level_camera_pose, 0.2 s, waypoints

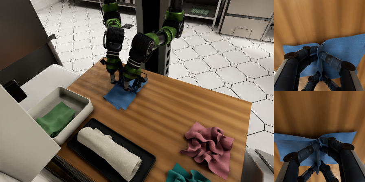R -128 574 615, 14 99 -5, 48 -2 87, 0, tips 0 -7 141, 12 8 143, -12 7 143. L -60 574 563, -4 100 8, -72 2 -69, 0, tips 0 7 141, 12 -9 144, -12 -8 145. Base. Camera 600, -5 72 69, 100 7 0
R468643404514599495548498587000t500500500i500500500m500500500 L485643391496600508428502431000t500500500i500500500m500500500 B500500500

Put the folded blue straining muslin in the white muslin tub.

R467634404510599491551502586000t500516491i500487494m500488494 L485634391493600504425497434000t500483491i500514493m500515493
